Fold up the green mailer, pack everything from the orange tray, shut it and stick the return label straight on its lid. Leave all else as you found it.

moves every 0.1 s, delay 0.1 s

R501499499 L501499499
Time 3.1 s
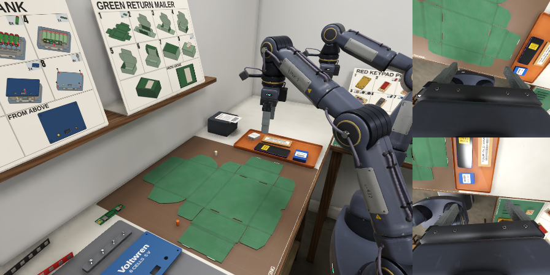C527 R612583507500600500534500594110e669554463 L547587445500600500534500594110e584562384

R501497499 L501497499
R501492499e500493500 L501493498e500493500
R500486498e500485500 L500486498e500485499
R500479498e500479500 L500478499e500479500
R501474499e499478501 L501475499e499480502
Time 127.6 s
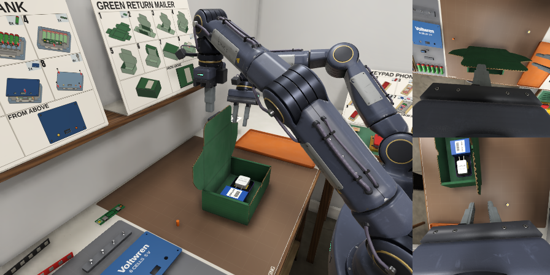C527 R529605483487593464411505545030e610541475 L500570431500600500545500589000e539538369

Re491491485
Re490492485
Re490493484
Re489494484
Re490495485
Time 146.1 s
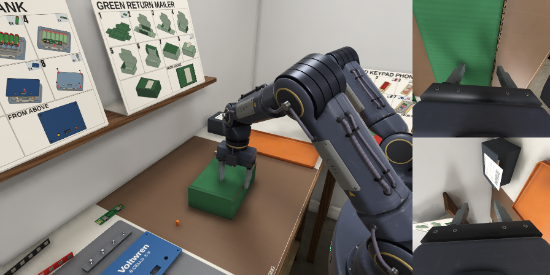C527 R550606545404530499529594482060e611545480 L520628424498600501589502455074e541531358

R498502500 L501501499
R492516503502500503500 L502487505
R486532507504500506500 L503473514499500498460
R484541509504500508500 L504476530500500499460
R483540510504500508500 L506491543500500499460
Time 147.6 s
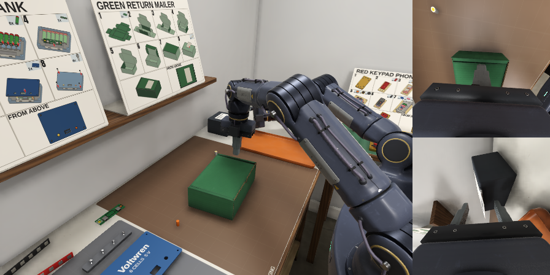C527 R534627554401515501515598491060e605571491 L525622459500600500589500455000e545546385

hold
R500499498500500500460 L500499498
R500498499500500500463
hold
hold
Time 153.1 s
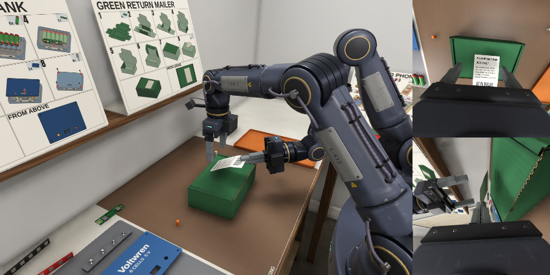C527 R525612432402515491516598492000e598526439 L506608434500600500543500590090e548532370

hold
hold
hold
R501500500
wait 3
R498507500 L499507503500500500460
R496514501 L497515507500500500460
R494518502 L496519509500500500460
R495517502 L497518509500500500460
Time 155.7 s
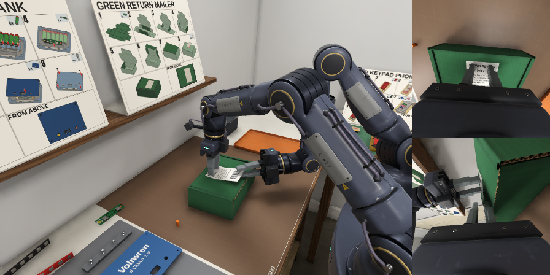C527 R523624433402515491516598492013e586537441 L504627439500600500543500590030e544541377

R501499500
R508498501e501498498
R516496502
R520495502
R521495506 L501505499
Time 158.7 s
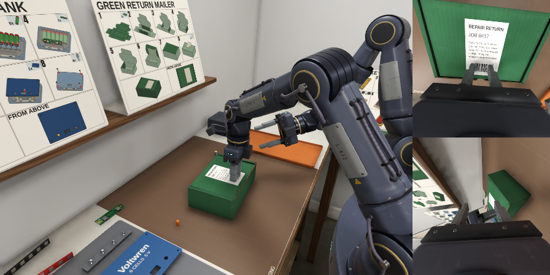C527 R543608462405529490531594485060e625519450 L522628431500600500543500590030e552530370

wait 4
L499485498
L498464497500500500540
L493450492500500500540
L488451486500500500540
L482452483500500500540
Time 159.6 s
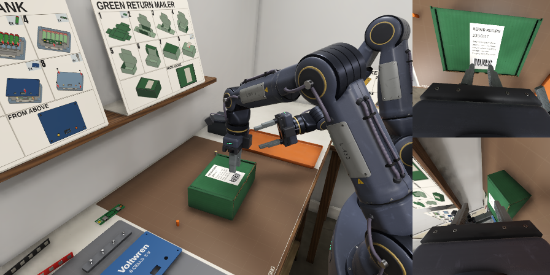C527 R543608462405529490531594485060e626519450 L519614429500600500543500590030e554526364

R500500499 L482456483500500500540
L489474488500500500540
L496489495500500500540
L501499499500500500530
L501500500
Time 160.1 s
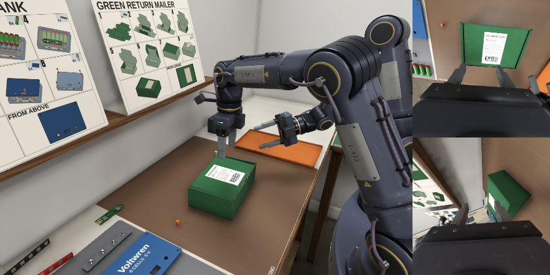C527 R543608462405529490531594485060e625519450 L513599424500600500543500590070e554524359

hold
hold
hold
hold
hold
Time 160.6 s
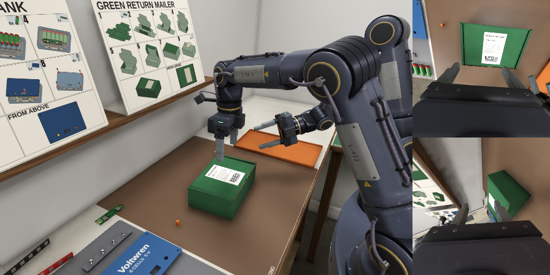C527 R543608462405529490531594485060e625519450 L513600424500600500543500590100e554524359

hold
hold
hold
hold
hold
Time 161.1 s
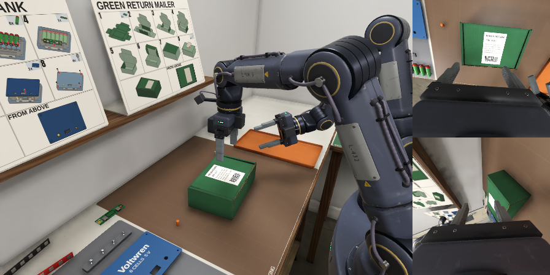C527 R543608462405529490531594485060e625519450 L513600424500600500543500590100e554524359

done
